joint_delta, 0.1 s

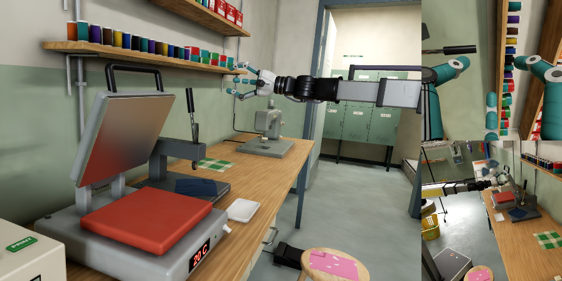R joints 56 73 90 103 -15 -73, 574 -660 446, 75 -66 6, -37 -35 86, 70, tips 0 -43 147, 37 21 146, -37 21 147. Torso joints 752. Camera 1003 279 435, -35 -92 -20, -94 34 5

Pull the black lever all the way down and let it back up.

done
